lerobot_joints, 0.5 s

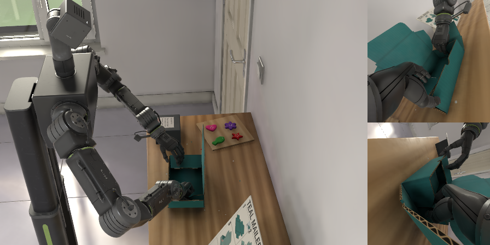R joints 44 51 -88 107 33 -23 -19, 439 -112 28, 48 -3 -88, 7 100 1, 0, tips 5 35 102, 14 43 105, 5 38 53, -9 36 47, -18 35 43. L joints 11 48 -55 121 14 -36 27, 387 76 66, 20 -19 -96, -70 66 -28, 48, tips 14 -11 105, 18 -73 105, 3 -69 105, -10 -67 102, -23 -68 91. Torso joints 890. Base. Camera 363 -1424 1397, 4 80 -60, 100 -6 -2
{"right_j1.pos": 43.9, "right_j2.pos": 50.8, "right_j3.pos": -87.7, "right_j4.pos": 106.7, "right_j5.pos": 32.9, "right_j6.pos": -23.1, "right_j7.pos": -19.1, "right_grip.pos": 0, "right_thumb_x.pos": 5.3, "right_thumb_y.pos": 34.7, "right_thumb_z.pos": 102.4, "right_index_x.pos": 13.9, "right_index_y.pos": 43.1, "right_index_z.pos": 105.3, "right_middle_x.pos": 5.3, "right_middle_y.pos": 37.6, "right_middle_z.pos": 52.6, "right_ring_x.pos": -8.6, "right_ring_y.pos": 36.3, "right_ring_z.pos": 46.9, "right_little_x.pos": -18.3, "right_little_y.pos": 34.8, "right_little_z.pos": 42.8, "left_j1.pos": 11.0, "left_j2.pos": 47.6, "left_j3.pos": -54.8, "left_j4.pos": 121.3, "left_j5.pos": 13.6, "left_j6.pos": -36.1, "left_j7.pos": 27.0, "left_grip.pos": 59, "left_thumb_x.pos": 13.5, "left_thumb_y.pos": -10.8, "left_thumb_z.pos": 104.6, "left_index_x.pos": 17.6, "left_index_y.pos": -73.2, "left_index_z.pos": 105.4, "left_middle_x.pos": 3.4, "left_middle_y.pos": -68.9, "left_middle_z.pos": 105.2, "left_ring_x.pos": -10.1, "left_ring_y.pos": -66.7, "left_ring_z.pos": 102.1, "left_little_x.pos": -23.1, "left_little_y.pos": -67.6, "left_little_z.pos": 91.4, "t1.pos": 889.7, "forward.pos": 0.0, "left.pos": 0.0, "turn_left.pos": 0.0}

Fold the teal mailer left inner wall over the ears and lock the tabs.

{"right_j1.pos": 44.1, "right_j2.pos": 50.2, "right_j3.pos": -88.7, "right_j4.pos": 105.4, "right_j5.pos": 33.6, "right_j6.pos": -22.9, "right_j7.pos": -19.8, "right_grip.pos": 0, "right_thumb_x.pos": 17.8, "right_thumb_y.pos": 67.4, "right_thumb_z.pos": 82.5, "right_index_x.pos": 23.1, "right_index_y.pos": 7.3, "right_index_z.pos": 79.2, "right_middle_x.pos": 5.3, "right_middle_y.pos": 37.6, "right_middle_z.pos": 52.5, "right_ring_x.pos": -8.9, "right_ring_y.pos": 35.7, "right_ring_z.pos": 46.5, "right_little_x.pos": -17.9, "right_little_y.pos": 34.8, "right_little_z.pos": 42.8, "left_j1.pos": 22.5, "left_j2.pos": 44.4, "left_j3.pos": -61.7, "left_j4.pos": 117.8, "left_j5.pos": 27.0, "left_j6.pos": -50.0, "left_j7.pos": 20.7, "left_grip.pos": 56, "left_thumb_x.pos": 12.4, "left_thumb_y.pos": -12.5, "left_thumb_z.pos": 104.5, "left_index_x.pos": 17.3, "left_index_y.pos": -72.4, "left_index_z.pos": 105.5, "left_middle_x.pos": 3.5, "left_middle_y.pos": -68.5, "left_middle_z.pos": 105.3, "left_ring_x.pos": -10.0, "left_ring_y.pos": -66.6, "left_ring_z.pos": 102.5, "left_little_x.pos": -23.1, "left_little_y.pos": -68.2, "left_little_z.pos": 91.4, "t1.pos": 888.7, "forward.pos": -0.1, "left.pos": 0.0, "turn_left.pos": 0.0}
